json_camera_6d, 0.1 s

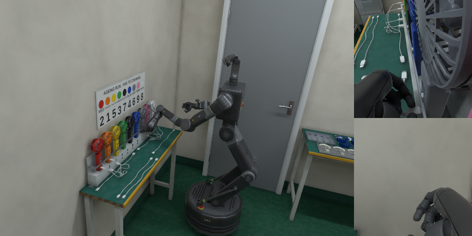R 57 -74 2457, -78 60 15, -39 -66 64, 12, tips 17 28 106, 18 66 108, 6 43 74, -10 40 66, -21 39 59. L -266 109 2131, -55 71 44, 16 -43 89, 1, tips 15 -35 106, 19 -57 109, 7 -45 62, -11 -43 56, -22 -42 50. Base. Camera 1023, 7 -92 -38
{"right": {"position": [0.057, -0.074, 2.457], "rotation": [-0.485, -0.445, -0.753, -0.388, -0.662, 0.641], "gripper": 0.012, "thumb": [0.017, 0.028, 0.106], "index": [0.018, 0.066, 0.108], "middle": [0.006, 0.043, 0.074], "ring": [-0.010, 0.040, 0.066], "little": [-0.021, 0.039, 0.059]}, "left": {"position": [-0.266, 0.109, 2.131], "rotation": [-0.819, -0.560, -0.126, 0.157, -0.429, 0.890], "gripper": 0.001, "thumb": [0.015, -0.035, 0.106], "index": [0.019, -0.057, 0.109], "middle": [0.007, -0.045, 0.062], "ring": [-0.011, -0.043, 0.056], "little": [-0.022, -0.042, 0.050]}, "base": [0.000, 0.000, 0.000]}

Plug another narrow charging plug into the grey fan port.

{"right": {"position": [0.057, -0.074, 2.457], "rotation": [-0.485, -0.445, -0.753, -0.389, -0.661, 0.642], "gripper": 0.013, "thumb": [0.017, 0.027, 0.106], "index": [0.017, 0.066, 0.108], "middle": [0.006, 0.043, 0.074], "ring": [-0.010, 0.040, 0.066], "little": [-0.021, 0.039, 0.059]}, "left": {"position": [-0.272, 0.106, 2.132], "rotation": [-0.810, -0.568, -0.149, 0.141, -0.435, 0.889], "gripper": 0.000, "thumb": [0.022, -0.055, 0.094], "index": [0.022, -0.038, 0.095], "middle": [0.007, -0.045, 0.062], "ring": [-0.011, -0.044, 0.056], "little": [-0.022, -0.042, 0.050]}, "base": [0.000, 0.000, 0.000]}
